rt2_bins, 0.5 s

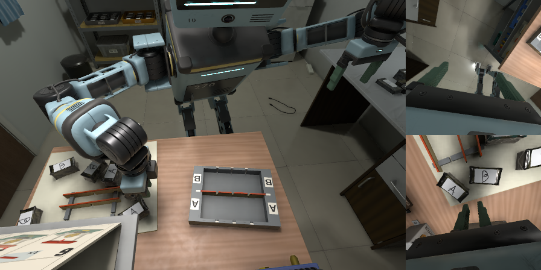R 530 -344 88, 0 0 -100, -98 22 0, 20. L 449 293 248, 0 0 -100, 0 -100 0, 110. Base. Camera 810 -266 595, -63 19 -76, 29 96 0

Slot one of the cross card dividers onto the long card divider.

0 109 39 123 128 127 140 209 128 128 128 128 128 128 0 128 128 128
